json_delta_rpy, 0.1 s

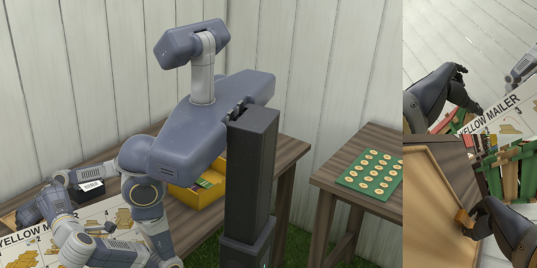R 641 152 829, 50 -3 -86, 10 99 3, 18, tips 15 23 124, 15 68 125, 6 44 73, -10 40 65, -22 39 59. L 348 268 1148, 78 -32 -54, -41 38 -83, 72, tips 15 12 123, 15 -106 123, 6 -44 75, -10 -40 66, -21 -39 60. Base. Camera -449 925 1904, 40 -77 -50, -88 -47 0

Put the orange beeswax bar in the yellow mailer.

{"right": {"position": {"x": 0.3, "y": 0.5, "z": 3.7}, "grip": 0.02, "middle": {"middle_x": 0.0, "middle_y": 0.1, "middle_z": -1.3}, "ring": {"ring_x": 0.0, "ring_y": 0.0, "ring_z": -1.2}, "little": {"little_x": 0.2, "little_y": 0.2, "little_z": -1.6}}}
